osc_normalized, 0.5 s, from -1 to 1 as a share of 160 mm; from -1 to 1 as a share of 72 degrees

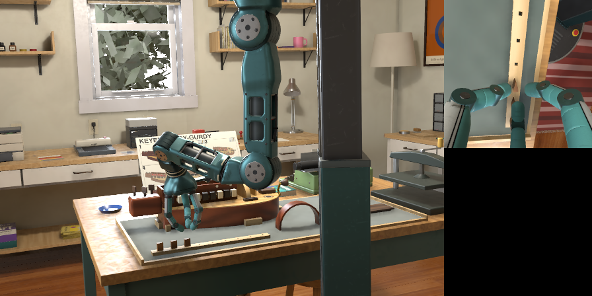R 317 -140 80, -16 6 -99, -8 99 8, 21, tips 0 -19 152, 17 10 152, -16 9 152. Base. Camera -16 1230 503, 16 -98 -14, -99 -16 -3

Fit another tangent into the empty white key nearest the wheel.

[0.006, 0.012, -0.014, 0.000, 0.000, 0.000, 0.72, 0.000, 0.000, 0.000, 0.000, 0.000, 0.000, 0.000, 0.000, 0.000, 0.000, 0.000, 0.000]
